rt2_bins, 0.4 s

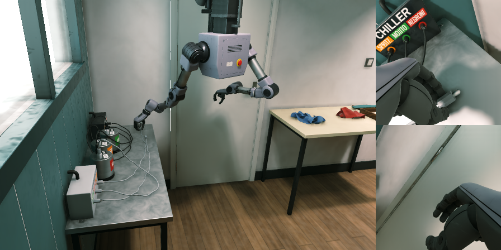R 290 -283 201, 32 1 -95, 94 14 32, 34, tips 15 22 124, 23 72 125, 5 71 125, -11 40 66, -27 37 60. L 547 308 15, 0 -5 -100, -38 -92 5, 16, tips 15 -29 124, 22 -63 125, 5 -56 126, -11 -40 66, -27 -38 59. Base. Camera -1207 1299 878, 71 -60 -38, -64 -77 3

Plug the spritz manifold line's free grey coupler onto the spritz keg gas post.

0 128 128 128 128 128 128 164 128 128 128 128 128 128 128 128 128 128 128 128 128 128 128 128 128 128 128 128 128 255 131 104 118 127 141 123 128 136 122 128 128 126 128 128 125 128 128 128
